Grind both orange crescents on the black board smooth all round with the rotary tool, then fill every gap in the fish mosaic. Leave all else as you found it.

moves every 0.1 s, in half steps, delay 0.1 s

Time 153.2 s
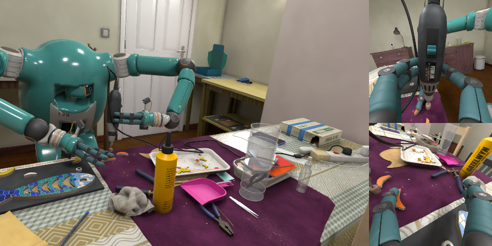C519 R446605443595531498509468406126t500426646i512574647m488574646e332543428 L443579476413487452451520585039t500528645i512472646m488472646e507539561

hold
hold
hold
hold
hold
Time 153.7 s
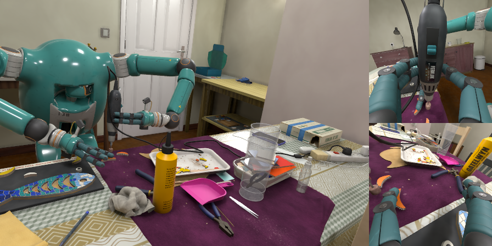C519 R446605443595531498509468406126t500426646i512574647m488574646e332543428 L443579476413487452451520585039t500528645i512472646m488472646e507539561

hold
hold
hold
hold
hold
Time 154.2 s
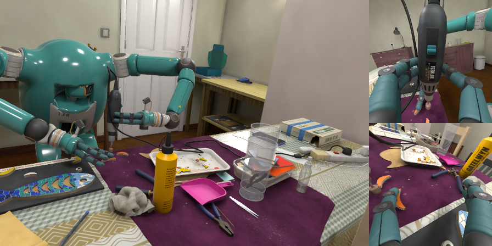C519 R446605443595531498509468406126t500426646i512574647m488574646e332543428 L443579476413487452451520585039t500528645i512472646m488472646e507539561

hold
Rt500495497
hold
hold
hold
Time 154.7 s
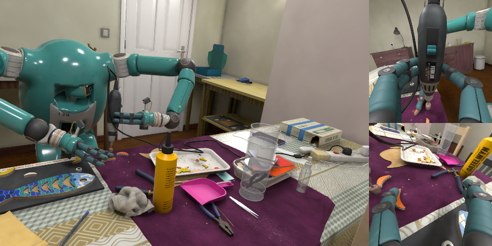C519 R446605443595531498509468406126t500426645i512574647m488574646e332543428 L443579476413487452451520585039t500528645i512472646m488472646e507539561

Rt500495498
Rt500495499
Rt500496499
hold
hold
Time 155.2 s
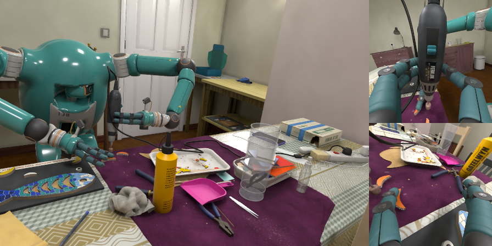C519 R446605443595531498508468406126t500426646i512574647m488574646e332543428 L443579476413487452451520585039t500528645i512472646m488472646e507539561

hold
hold
hold
hold
hold
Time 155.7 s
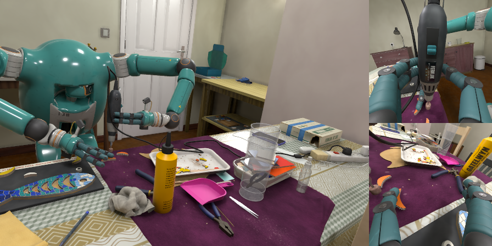C519 R446605443595531498509468406126t500426646i512574647m488574646e332543428 L443579476413487452451520585039t500528645i512472646m488472646e507539561

hold
hold
hold
hold
hold
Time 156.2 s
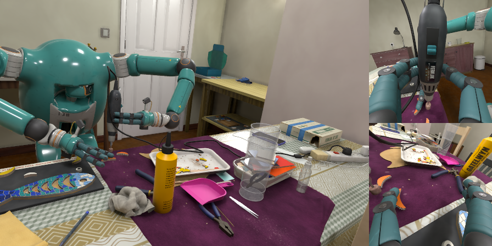C519 R446605443595531498509468406126t500426646i512574647m488574646e332543428 L443579476413487452451520585039t500528645i512472646m488472646e507539561

hold
hold
hold
hold
hold
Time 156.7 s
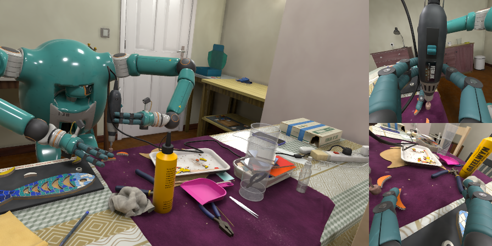C519 R446605443595531498509468406126t500426646i512574647m488574646e332543428 L443579476413487452451520585039t500528645i512472646m488472646e507539561

hold
hold
hold
hold
Rt500495498
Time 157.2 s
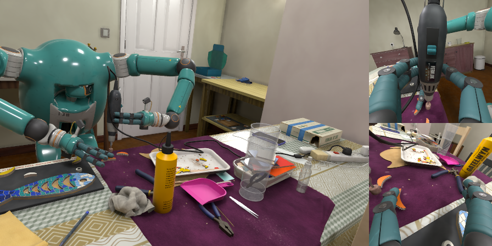C519 R446605443595531498509468406126t500426646i512574647m488574646e332543428 L443579476413487452451520585039t500528645i512472646m488472646e507539561

hold
L502498499
L506496504
L512494511
R494520500493502504500 L517494513
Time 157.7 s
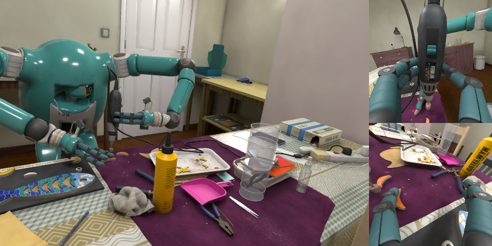C519 R446605443595531498509468406126t500426646i512574647m488574646e332543428 L444578476413487452451520585039t500528645i512472646m488472646e507539561

R492520501493506504500 L518494515e502490512
R490520501492512503500 L518494515e503492509
R486518503492516503500 L515492514e502494512
R484518503493522504500e515496499 L511496509e501496508
R482518504493526504500e528498501
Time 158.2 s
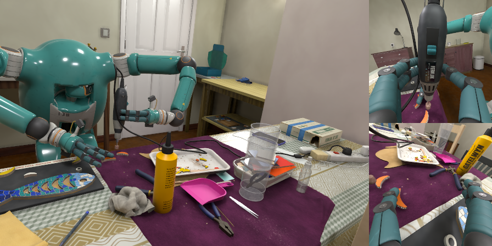C519 R444605443594531490501468405126t500426646i512574647m488574646e334541428 L448577480413487452451520585039t500528645i512472646m488472646e507537566

R478518505493528504500e532502502
R479518507493528504500e539506504
R481518506493526504500t500495497
R483518506493522504500
R487518504494518506500t500494497
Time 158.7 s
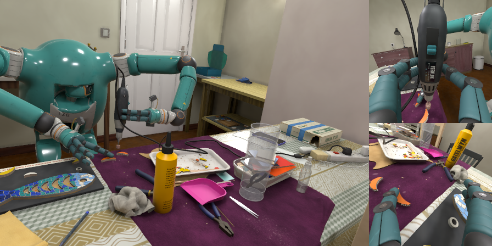C519 R440605444589532468478468408126t500426646i512574647m488574646e340541429 L449577481413487452451520585039t500528645i512472646m488472646e507536566

R491518503494512506500t500495498e528504503
Re522500503
Rt500496499 L500498500
R496518499t500496499
hold
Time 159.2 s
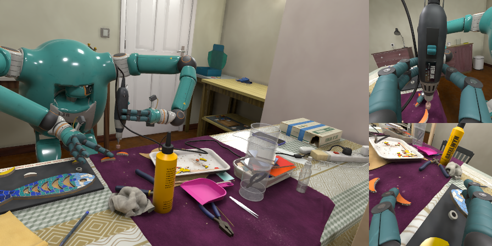C519 R439605445586531460470467410126t500426645i512574647m488574646e344541429 L449577481413487452451520585039t500528645i512472646m488472646e507536566

Rt500496499
hold
Rt500496498
hold
Rt500495497
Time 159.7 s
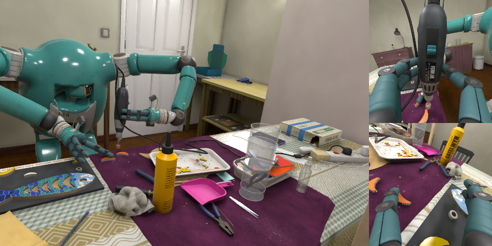C519 R439605445586531460470467410126t500426647i512574647m488574646e343542429 L449577481413487452451520585039t500528645i512472646m488472646e507536566

hold
hold
hold
Rt500495498
hold
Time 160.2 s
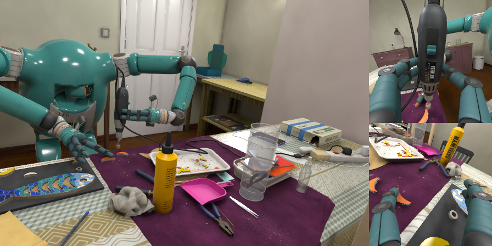C519 R439605445586531460470467410126t500426646i512574647m488574646e344542429 L449577481413487452451520585039t500528645i512472646m488472646e507536566

hold
hold
hold
hold
hold
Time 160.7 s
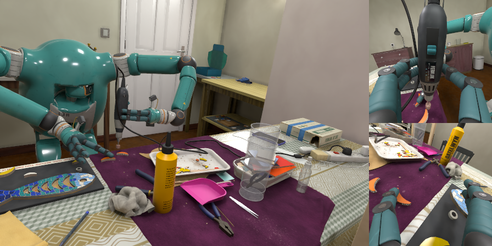C519 R439605445586531460470467410126t500426646i512574647m488574646e344542429 L449577481413487452451520585039t500528645i512472646m488472646e507536566

R497514499496498506500
R497510499496496506500
R499500498494492506500
R501492497493488504500
R505488496495484504500t500498499
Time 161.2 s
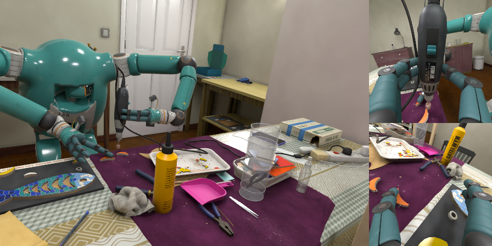C519 R439605445587532462473467410126t500424645i512574647m488574646e342540429 L449577481413487452451520585039t500528645i512472646m488472646e507536566

R509484495497482503500
R513488502496482501500t500502501
R518496509498486501500t500503501
R520506515500492500500
R516510516
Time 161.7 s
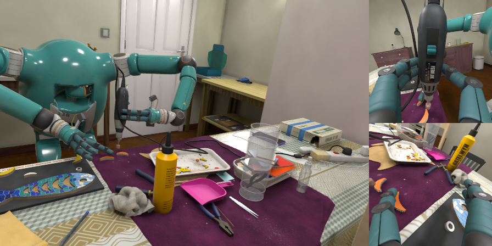C519 R442602445591533474487465407126t500423645i512574647m488574646e339537429 L449577481413487452451520585039t500528645i512472646m488472646e507536566

R509514509
R504514501
R503508495
R503502491e503498501
R505500490e504492501
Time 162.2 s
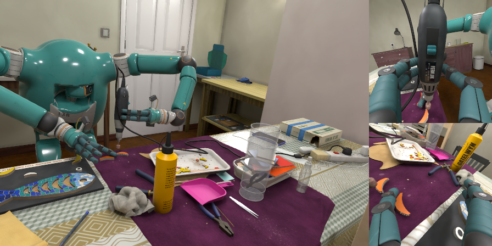C519 R444605447591533476488465407126t500425645i512574647m488574646e342539429 L449577481413487452451520585039t500528645i512472646m488472646e507536566

R503500491
R504502492
R505496490
R505502490
R503502491
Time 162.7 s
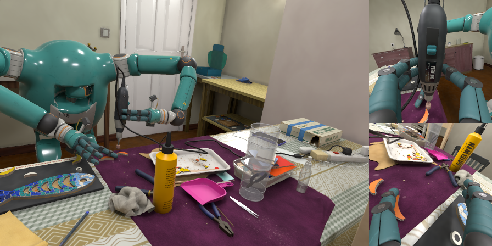C519 R446605444591533476488465407126t500425645i512574647m488574646e342538429 L449577481413487452451520585039t500528645i512472646m488472646e507537567

R503500491
R503498491
R505490496
R505484503
R503480503
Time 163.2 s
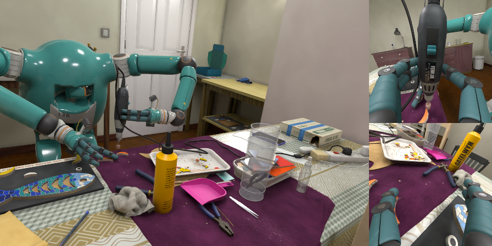C519 R447605442591533476488465407126t500425645i512574647m488574646e342538429 L449577481413487452451520585039t500528645i512472646m488472646e507537566

R501480502
R500486500
hold
hold
hold
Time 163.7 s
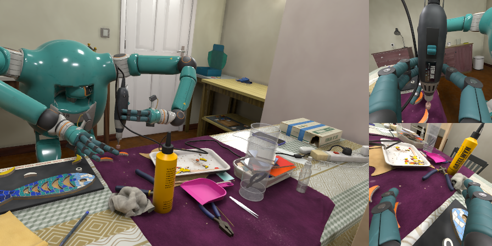C519 R447601442591533476488465407126t500425645i512574647m488574646e342535429 L449577481413487452451520585039t500528645i512472646m488472646e507537566

hold
hold
hold
hold
hold
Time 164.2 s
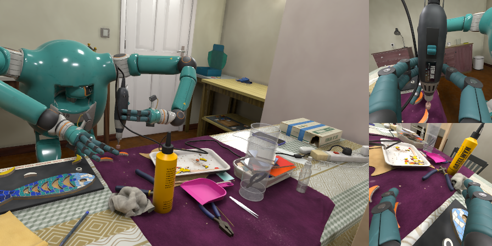C519 R447601442591533476488465407126t500425645i512574647m488574646e342535429 L449577481413487452451520585039t500528645i512472646m488472646e507537566

hold
hold
hold
hold
hold
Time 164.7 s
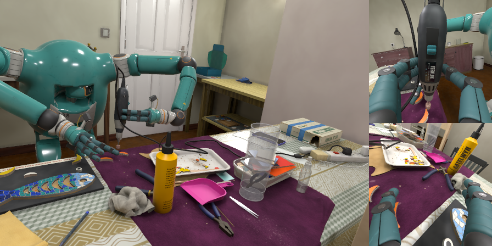C519 R447601442591533476488465407126t500425645i512574647m488574646e342535429 L449577481413487452451520585039t500528645i512472646m488472646e507537566

hold
hold
hold
hold
hold
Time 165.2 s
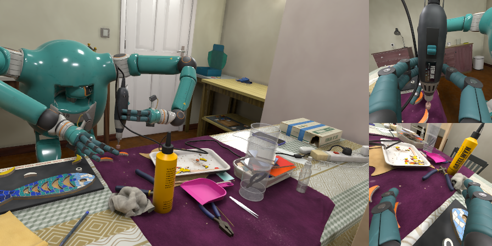C519 R447601442591533476488465407126t500425645i512574647m488574646e342535429 L449577481413487452451520585039t500528645i512472646m488472646e507537566

hold
hold
hold
hold
hold
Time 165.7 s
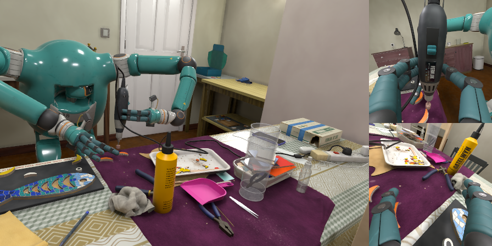C519 R447601442591533476488465407126t500425645i512574647m488574646e342535429 L449577481413487452451520585039t500528645i512472646m488472646e507537566

hold
hold
hold
hold
hold
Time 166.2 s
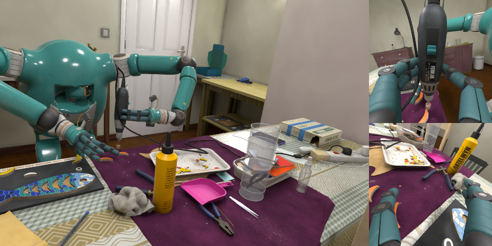C519 R447601442591533476488465407126t500425645i512574647m488574646e342535429 L449577481413487452451520585039t500528645i512472646m488472646e507537566

hold
hold
hold
hold
hold
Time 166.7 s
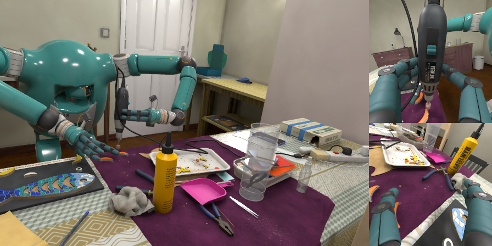C519 R447601442591533476488465407126t500425645i512574647m488574646e342535429 L449577481413487452451520585039t500528645i512472646m488472646e507537566

hold
hold
hold
hold
R503498503499488503500
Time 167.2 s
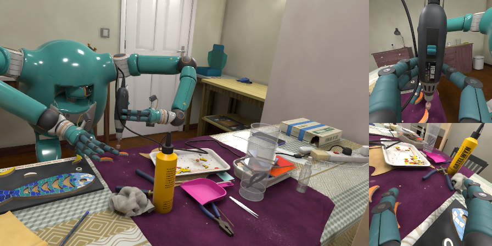C519 R447601442591533476488465407126t500425645i512574647m488574646e342535429 L449577481413487452451520585039t500528645i512472646m488472646e507537566

R508496506500472506500
R511494509501456508500
R514494510499448511500
R511498509499452509500
R509498508500462506500
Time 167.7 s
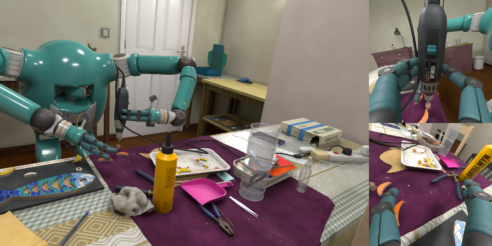C519 R450600445593538502517465408126t500425645i512574647m488574646e336536429 L449577481413487452451520585039t500528645i512472646m488472646e507537566

R506500506499468504500
R508500506499468504500e480602503
R510502505499460504500e499606509
R513502506501452504500
R517498513504446499500 L497500497
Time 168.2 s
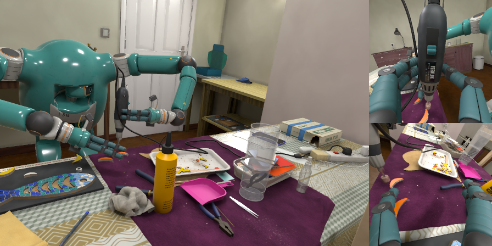C519 R452600447585542533548466419126t500425645i512574647m488574646e330558429 L449577481413487452451520585039t500528645i512472646m488472646e507536566

R518498515504442499500 L489500493
R518500515503442497500 L482500489499500498500
R517500513505446496500 L478502484501500496500
R515502512505452496500 L476502485501500496500
R511504509505462496500 L479500486
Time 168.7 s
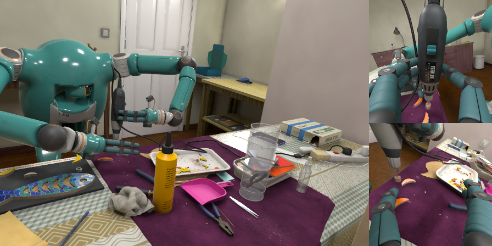C519 R456600451558538572581466452126t500425645i512574647m488574646e353570434 L445577478413488452451521585039t500528645i512472646m488472646e507537564

R509506508504470499500 L482500489499500498500
R508506506504474499500 L484502489501500496500
R504508505502482499500 L479502486501498496500
R501510504500492500500 L473500484501498496500
R497510499500498500500 L473500484
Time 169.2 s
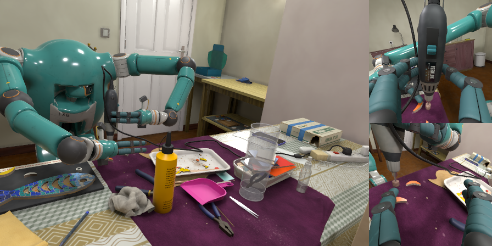C519 R458601453537533587590465475126t500425645i512574647m488574646e377567446 L440578475413492452451522584039t500528645i512472646m488472646e506537561

L479500486499500496500e496496480
L489502493
hold
L500498500
hold
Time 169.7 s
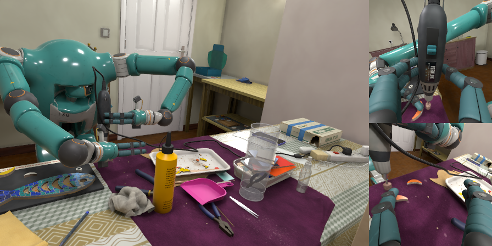C519 R458602453537532587590465475126t500425645i512574647m488574646e379567447 L436579472413494451451524584039t500528645i512472646m488472646e506537557

hold
hold
hold
L498496501
hold
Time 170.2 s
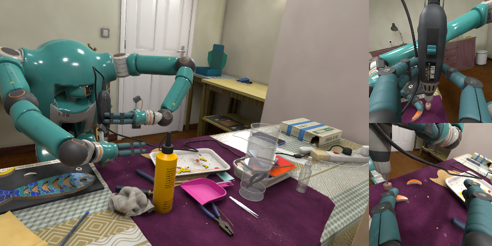C519 R458602453537533587590465475126t500425645i512574647m488574646e379567447 L436579472413494451451524584039t500528645i512472646m488472646e506537557

hold
hold
hold
hold
hold
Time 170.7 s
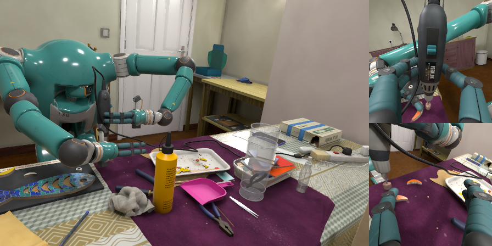C519 R458602453537533587590465475126t500425645i512574647m488574646e379567447 L436579472413494451451524584039t500528645i512472646m488472646e506537557

hold
hold
hold
hold
hold
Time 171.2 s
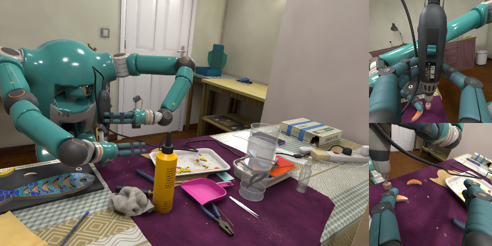C519 R458602453537533587590465475126t500425645i512574647m488574646e379567447 L436579472413494451451524584039t500528645i512472646m488472646e506537557

hold
hold
hold
hold
hold
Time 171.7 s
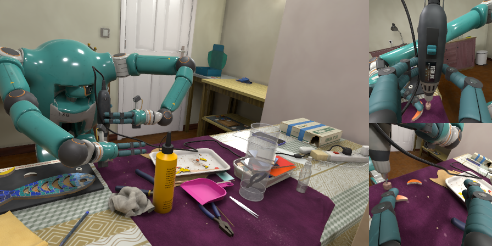C519 R458602453537533587590465475126t500425645i512574647m488574646e379567447 L436579472413494451451524584039t500528645i512472646m488472646e506537557

hold
hold
hold
hold
hold
